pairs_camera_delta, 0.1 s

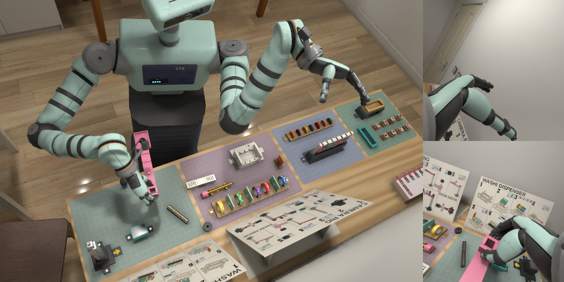R -186 160 984, 29 33 90, 28 87 -41, 25, tips 13 20 105, 18 57 105, 3 57 105. L 294 -92 690, 6 93 -36, -99 1 -13, 81, tips 13 10 103, 18 -89 104, 3 -89 105. Base. Camera 1172, 14 -48 -87

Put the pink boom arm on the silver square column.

R: position x=-16 y=+8 z=-22 rotation rx=-1.2 ry=+4.3 rz=+7.8 grip=-15 thumb thumb_x=+3 thumb_y=+23 thumb_z=-7 index index_x=-1 index_y=-13 index_z=-4 middle middle_x=+0 middle_y=-7 middle_z=-2 | L: position x=+0 y=-1 z=+0 | base forward=+0 left=+0 turn_left=+0.0
